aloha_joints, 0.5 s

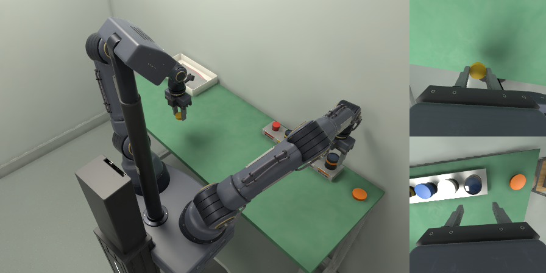R joints 17 41 12 69 -29 71 10, 568 -334 975, 0 0 -100, -13 -99 0, 68. L joints -10 8 -13 122 -24 51 13, 349 258 981, 0 0 -100, 0 -100 0, 38. Torso joints 531. Base. Camera -390 -598 2002, 50 48 -72, 68 -74 -2
[-0.176, 0.142, -0.222, 2.128, -0.420, 0.898, 0.224, 0.35, 0.289, 0.712, 0.213, 1.197, -0.514, 1.242, 0.175, 0.61, 0.531, 0.000, 0.000, 0.000]

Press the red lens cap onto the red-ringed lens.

[-0.171, 0.144, -0.225, 2.126, -0.417, 0.896, 0.215, 0.26, 0.284, 0.714, 0.213, 1.196, -0.516, 1.244, 0.179, 0.61, 0.531, -0.022, -0.097, -0.112]
